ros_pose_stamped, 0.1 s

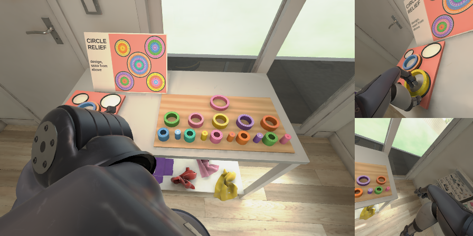R 498 -101 348, 0 0 -100, 100 0 0, 96, tips 15 -12 123, 21 106 124, 4 106 125, -13 107 122, -28 104 102. L 79 566 57, 3 10 -99, -3 -99 -10, 26, tips 15 -26 124, 24 -67 126, 7 -67 125, -10 -41 62, -22 -40 57. Base. Head 49 52. Camera 99 57 610, 40 47 -79, 75 -66 0
right_pose: {position: {x: 0.4984, y: -0.1007, z: 0.3480}, orientation: {x: 0.707, y: 0.707, z: 0.000, w: 0.000}}
right_gripper: {position: 0.0960}
right_thumb: {thumb_x: 0.0150, thumb_y: -0.0119, thumb_z: 0.1231}
right_index: {index_x: 0.0211, index_y: 0.1056, index_z: 0.1242}
right_middle: {middle_x: 0.0040, middle_y: 0.1062, middle_z: 0.1253}
right_ring: {ring_x: -0.0125, ring_y: 0.1067, ring_z: 0.1216}
right_little: {little_x: -0.0282, little_y: 0.1043, little_z: 0.1022}
left_pose: {position: {x: 0.0787, y: 0.5655, z: 0.0569}, orientation: {x: -0.998, y: 0.016, z: -0.013, w: 0.052}}
left_gripper: {position: 0.0263}
left_thumb: {thumb_x: 0.0149, thumb_y: -0.0262, thumb_z: 0.1244}
left_index: {index_x: 0.0236, index_y: -0.0675, index_z: 0.1257}
left_middle: {middle_x: 0.0070, middle_y: -0.0675, middle_z: 0.1249}
left_ring: {ring_x: -0.0099, ring_y: -0.0410, ring_z: 0.0624}
left_little: {little_x: -0.0218, little_y: -0.0400, little_z: 0.0574}
base: {forward: 0.0000, left: 0.0000, turn_left: 0.000}
head: {pan: 0.856, tilt: 0.906}

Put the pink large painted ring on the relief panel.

right_pose: {position: {x: 0.4986, y: -0.1006, z: 0.3479}, orientation: {x: 0.707, y: 0.707, z: 0.000, w: 0.000}}
left_pose: {position: {x: 0.1189, y: 0.5597, z: 0.0699}, orientation: {x: -0.996, y: 0.077, z: -0.013, w: 0.048}}
left_gripper: {position: 0.0267}
left_thumb: {thumb_x: 0.0151, thumb_y: -0.0259, thumb_z: 0.1244}
left_index: {index_x: 0.0236, index_y: -0.0682, index_z: 0.1257}
left_middle: {middle_x: 0.0069, middle_y: -0.0682, middle_z: 0.1248}
left_ring: {ring_x: -0.0099, ring_y: -0.0410, ring_z: 0.0644}
left_little: {little_x: -0.0216, little_y: -0.0403, little_z: 0.0577}
